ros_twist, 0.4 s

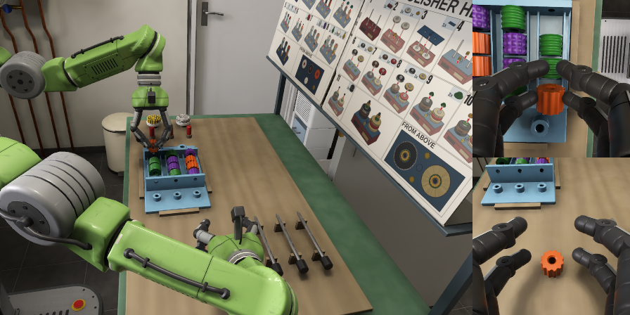R 560 -247 88, 1 91 -41, 100 0 0, 44, tips 18 -30 147, 18 30 146, -18 30 147, -18 -30 146. L 440 83 104, 0 -37 -93, -100 0 0, 5, tips 18 11 144, 18 -10 144, -18 -21 147, -18 20 147. Base. Camera 424 -713 582, 25 80 -54, 97 -24 9

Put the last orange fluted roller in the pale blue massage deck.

right_twist: {linear: {x: -0.001, y: 0.003, z: -0.028}, angular: {x: 0.00, y: 0.00, z: 0.00}}
right_gripper: {position: 0.042}
right_thumb: {thumb_x: 0.000, thumb_y: 0.000, thumb_z: 0.000}
right_index: {index_x: 0.000, index_y: 0.000, index_z: 0.000}
right_middle: {middle_x: 0.000, middle_y: -0.002, middle_z: 0.000}
right_ring: {ring_x: 0.000, ring_y: 0.000, ring_z: 0.000}
left_twist: {linear: {x: -0.002, y: -0.015, z: -0.017}, angular: {x: 0.26, y: 0.01, z: 0.00}}
left_gripper: {position: 0.006}
left_thumb: {thumb_x: 0.000, thumb_y: 0.003, thumb_z: 0.003}
left_index: {index_x: 0.000, index_y: -0.002, index_z: 0.003}
left_middle: {middle_x: 0.000, middle_y: -0.003, middle_z: 0.002}
left_ring: {ring_x: 0.000, ring_y: 0.004, ring_z: 0.002}
cmd_vel: {linear: {x: 0.000, y: 0.000}, angular: {z: 0.000}}
